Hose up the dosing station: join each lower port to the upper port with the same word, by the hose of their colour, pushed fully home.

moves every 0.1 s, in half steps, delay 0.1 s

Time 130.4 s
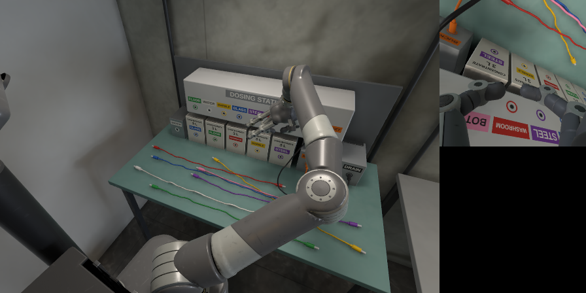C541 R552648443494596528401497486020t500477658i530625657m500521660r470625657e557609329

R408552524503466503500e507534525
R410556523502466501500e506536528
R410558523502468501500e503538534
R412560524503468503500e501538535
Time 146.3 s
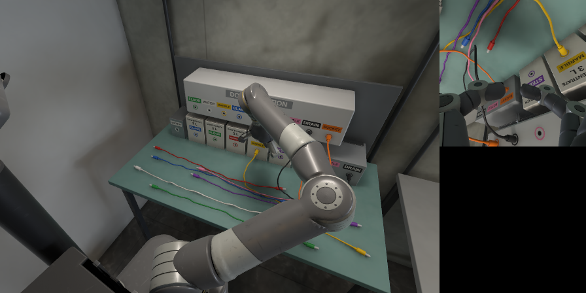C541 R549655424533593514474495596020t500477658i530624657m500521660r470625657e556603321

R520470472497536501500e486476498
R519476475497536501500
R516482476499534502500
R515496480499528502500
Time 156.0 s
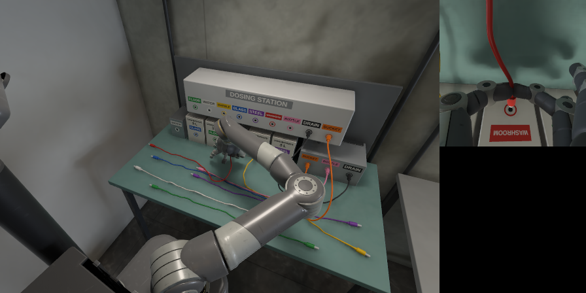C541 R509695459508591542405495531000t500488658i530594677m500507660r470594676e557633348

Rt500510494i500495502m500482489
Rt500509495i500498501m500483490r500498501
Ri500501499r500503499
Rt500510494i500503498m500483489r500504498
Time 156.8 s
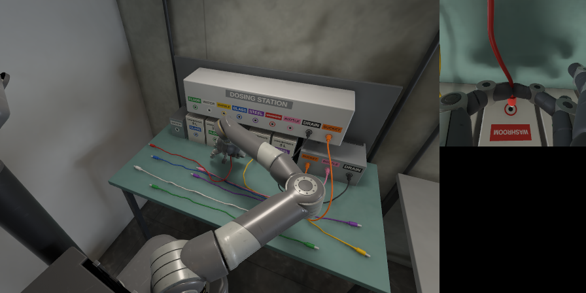C541 R510694460508591541405495531000t500488658i530594676m500507661r470593677e557632348

R508496518
R506504518
R504506517
R500506515
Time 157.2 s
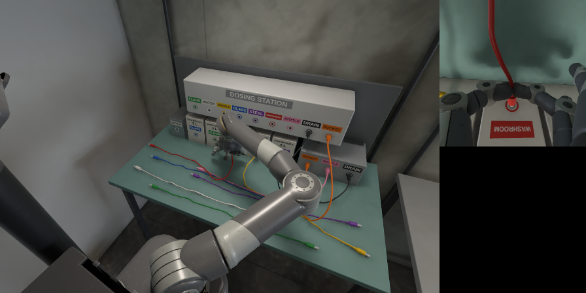C541 R511695464508591540405495531000t500488658i530594676m500507661r470594676e556632351

R496502514
R493498512e492504514
R495498511t500512493m500480487e493504512
R501498509t500514491m500477484e498506506
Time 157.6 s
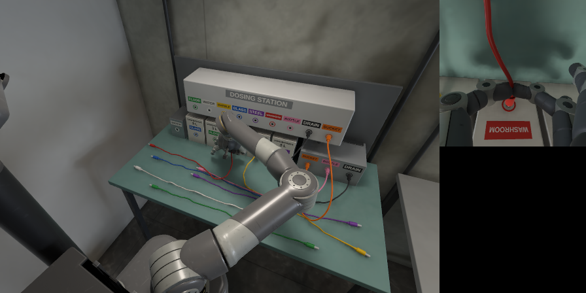C541 R510695466508591540405495531000t500488658i530594676m500507661r470594676e554633353

Rt500516490m500474481e498502504
R504500506t500517489m500472479
R504500506t500517488i500501499m500471478r500501500
Rt500518488i500502499r500502499
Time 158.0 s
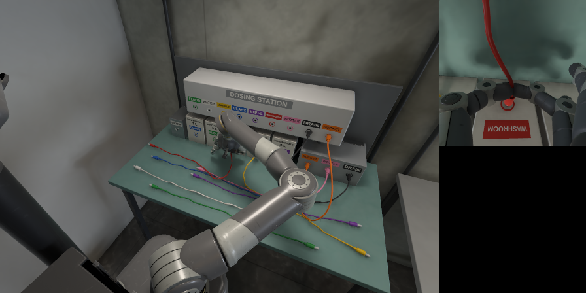C541 R510695467508591540405495531000t500488658i530594676m500507661r470594676e554633353

R506500507m500470477r500502499
R510502513i500502499r500502499
R511502520t500517489i500502499m500472479
R511502520r500502499
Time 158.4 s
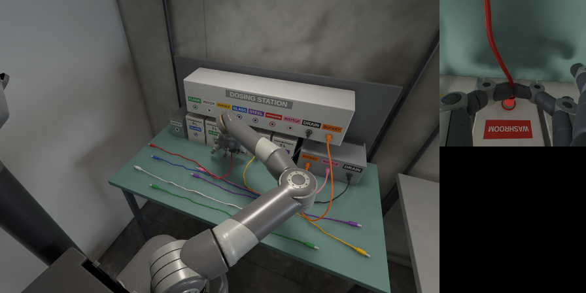C541 R511695468508591540405494531000t500488658i530596675m500507661r470596675e554633354

R516502524t500515491i500503499m500475483r500503499
R518502529t500512492i500504498m500478485r500504498
R516504528t500510494i500505497m500482489r500505497
Rt500508496i500507497m500485492r500506496
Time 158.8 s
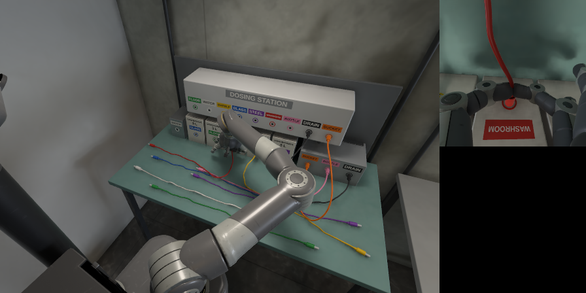C541 R512695469507591540405494531000t500488657i530600673m500508660r470600674e553633355

Rt500506498i500508496m500489495r500508496
Rt500504499i500508495m500492497r500509495
Rt500503499i500508495m500493497r500509495
R514500523i500508495r500507495
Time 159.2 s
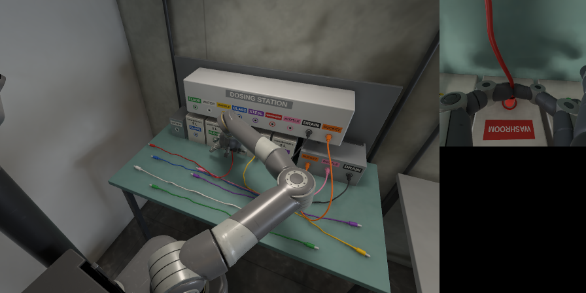C541 R512695469508591540405494531000t500488657i530610668m500508660r470610668e553634355

R509500515
R504498506i500503497m500492498r500504497e499502502
R499498497i500503498r500503498e500500500
R495498491i500502498e502496496
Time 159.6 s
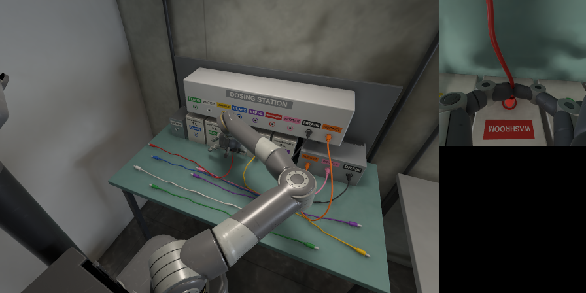C541 R511695469508591541405495531000t500487657i530616664m500508660r470616664e554633354

Re501498498
R499500497t500505498i500501499m500491496
Rm500491495r500499501
Rt500506497m500490494r500498501
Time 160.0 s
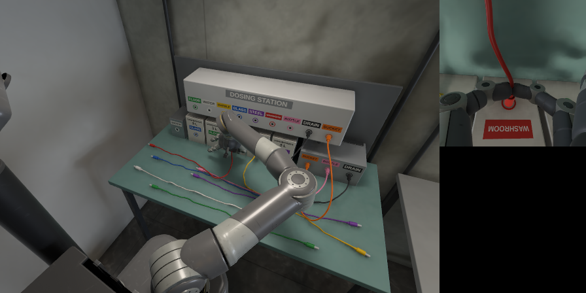C541 R511695468508591541405495531000t500487658i530615665m500508661r470617663e554633354

Ri500505496
R500500500t500500498i500505496m500498496r500502499
R501500503t500491499i500505496m500510498r500507495
Rt500485501i500505496m500517499r500509493
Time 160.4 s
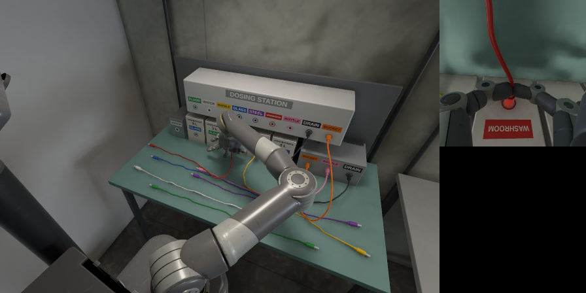C541 R511695468508591541405495531000t500486658i530619662m500509661r470617663e554633354

R500496500t500485501i500505495m500517500
R499478497t500491501m500511501
R500458494t500496500i500504496m500504500
R511446479499502502500e506474481
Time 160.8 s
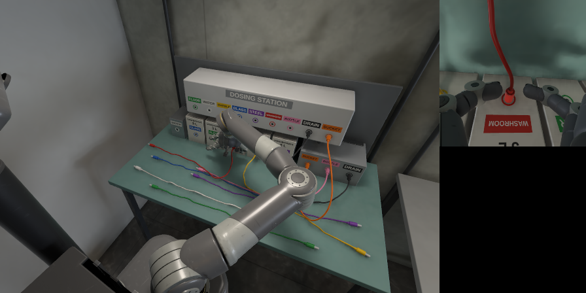C541 R511690468508591541405495531030t500472658i530621661m500526660r470624657e554630353

R524440462498504504500e515474463
R539438447498506504500e523472445
R550438438498508506500i500505496e526470433
R558440433500510506500e527476425
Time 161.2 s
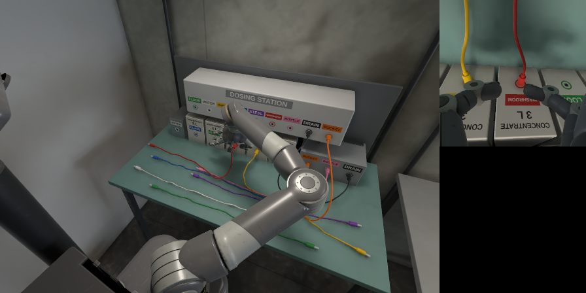C541 R519677457507591540407492535031t500472658i530622660m500526660r470625657e558624342

R564444434500510506500i500503497e526482422
R567448433498508506500e522484422
R569452433497508507500e517484423
R569454433497510507500e513486423
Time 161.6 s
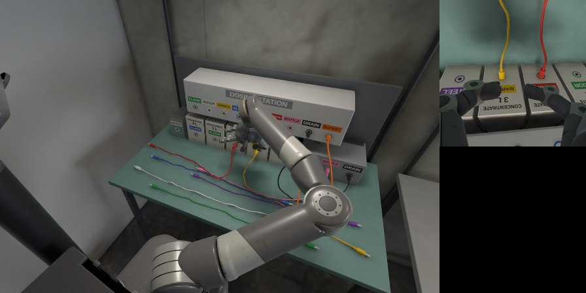C541 R531666444506592539409488540031t500472658i530625657m500526660r470625657e562621328

R572454432498510506500e510488424
R573456433498508506500e507490425
R573458433500508506500e504492428
R575462434500510506500e501494431
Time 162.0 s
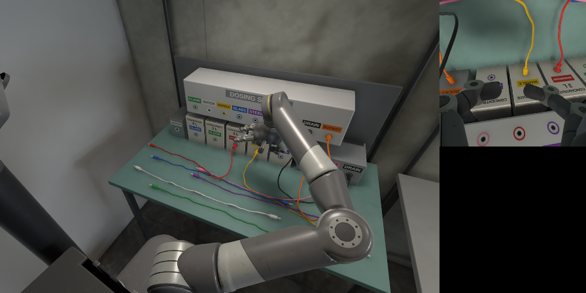C541 R549655426503592539413483547031t500472658i530625657m500526660r470625657e565619307

R577464435498510506500e496490436
R581468436498508506500e495490439
R583474437500508504500e494494441
R584478438500510504500e493498445
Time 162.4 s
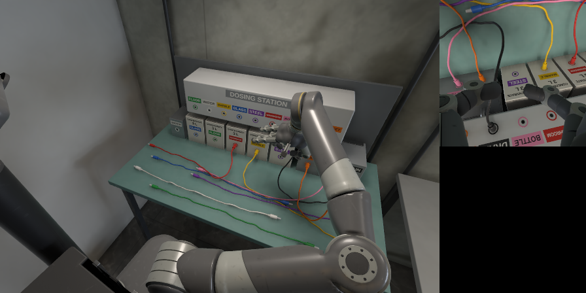C541 R564649414502592538417480551031t500472658i530625657m500526660r470625657e564618296

R586482438500510504500e491498453
R587488441500508504500e492498458
R589492442498508504500e493500465
R590496444498510504500e494500474
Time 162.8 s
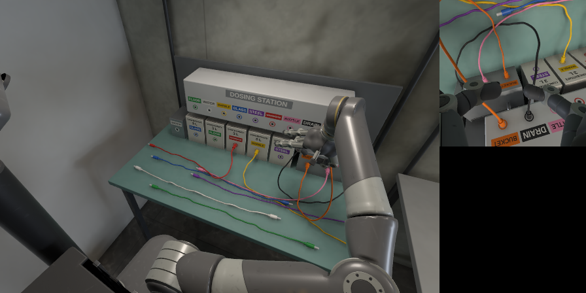C541 R586645398501592539422476557031t500472658i530625657m500526660r470625657e562618282

R590502446500510504500e495502476
R591506447500508504500e496500483
R593510448499508502500e498502488
R592516450499510502500e499506491
